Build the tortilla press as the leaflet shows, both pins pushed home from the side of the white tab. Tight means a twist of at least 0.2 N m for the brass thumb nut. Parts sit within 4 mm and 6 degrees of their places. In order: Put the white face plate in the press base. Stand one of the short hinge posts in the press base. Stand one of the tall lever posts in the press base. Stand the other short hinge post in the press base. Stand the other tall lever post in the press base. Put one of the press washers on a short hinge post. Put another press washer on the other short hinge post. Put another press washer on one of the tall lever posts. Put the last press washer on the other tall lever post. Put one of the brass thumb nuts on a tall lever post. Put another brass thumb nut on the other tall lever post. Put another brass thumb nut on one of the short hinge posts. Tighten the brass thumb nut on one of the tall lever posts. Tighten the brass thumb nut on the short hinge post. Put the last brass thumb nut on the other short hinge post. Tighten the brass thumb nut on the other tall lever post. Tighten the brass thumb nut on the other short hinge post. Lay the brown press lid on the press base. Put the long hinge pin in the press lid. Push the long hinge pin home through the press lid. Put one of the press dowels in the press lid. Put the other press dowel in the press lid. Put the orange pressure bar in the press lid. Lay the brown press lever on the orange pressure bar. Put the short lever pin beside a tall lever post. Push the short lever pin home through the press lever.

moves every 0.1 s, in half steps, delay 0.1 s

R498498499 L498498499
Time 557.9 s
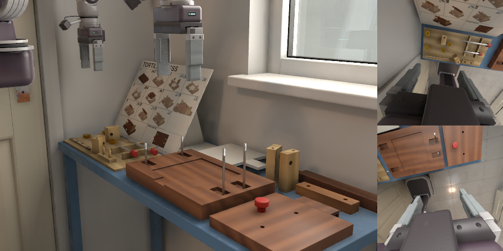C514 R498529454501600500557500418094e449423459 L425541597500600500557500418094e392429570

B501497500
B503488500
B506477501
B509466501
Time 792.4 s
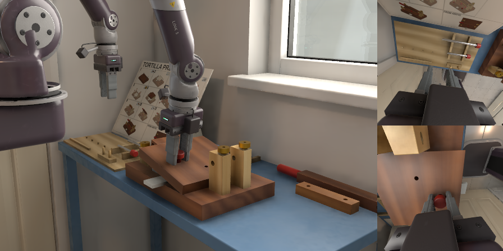C514 R497585491490598516426504432030e479468457 L442561576500600500558500419036e413455535

hold
hold
hold
R498502499500500500490
R498500499
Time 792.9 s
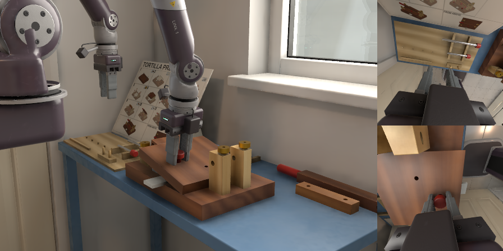C514 R497585491490598516426504432030e479468458 L442561576500600500558500419036e413455535

R498498499497498501500
R499494502495498502500
R500490504492496503500
R502490505492496503500
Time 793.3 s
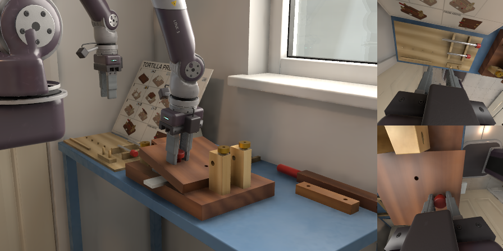C514 R497584492489599513427500432029e480468459 L442561576500600500558500419036e413455535

R504492506495498502500
R506494507497498501500
R506496507
R507498505
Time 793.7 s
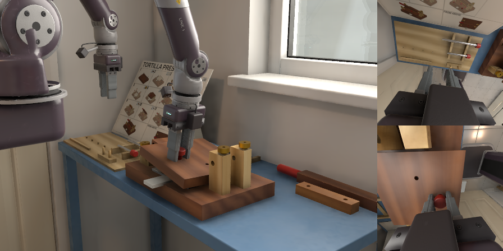C514 R498583493487599508428496431029e480469461 L442561576500600500558500419036e413455535

R502496501499500497500
R500494500
hold
hold
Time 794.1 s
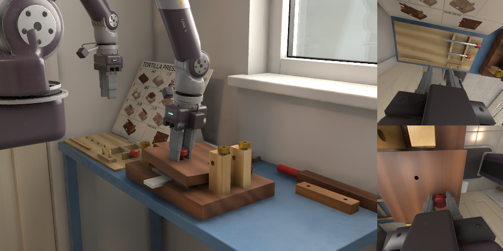C514 R498584493488599507428496431030e480469461 L442561576500600500558500419036e413455535

hold
R500496500499498497500
R499500502498498495500
R497502501497500492500
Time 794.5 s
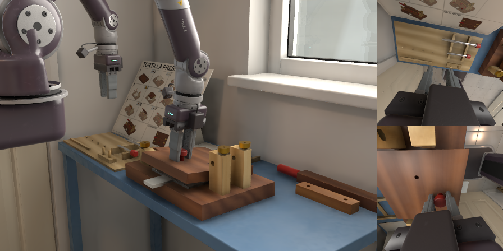C514 R498584494489599506428496430029e480469462 L442561576500600500558500419036e413455535

R497504501495500492500
R497504501495500492500
R497506503495500492500
R496506500497500492500
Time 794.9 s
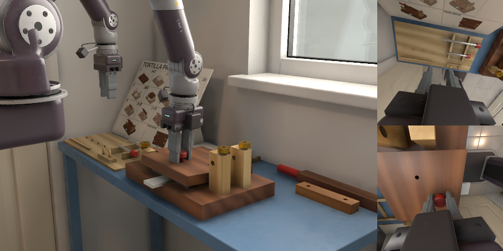C514 R498585494496600503428499430030e477470464 L442561576500600500558500419036e413455535

R496504499498500493500
R497502497500500496500
R497502497500500496500
R497502497
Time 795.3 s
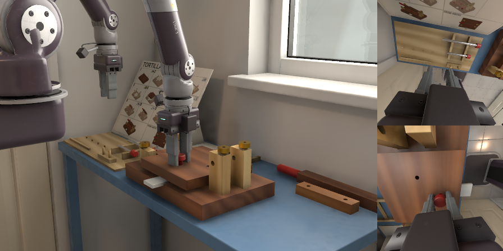C514 R498587494501600502428503431029e476470465 L442561576500600500558500419036e413455535

R499500497
hold
hold
R499500497500498500513 L508506497500486500500
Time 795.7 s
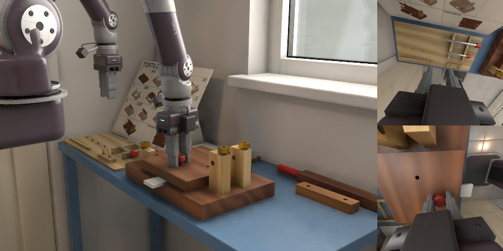C514 R498587494502600502428503431029e476470465 L441561576500600500558500419036e413455535

R499498497 L516516493500470500497
R500486496499500502500 L530530488500448500500
R500470496 L543542484503426499497
R499456497 L550552481503408499500
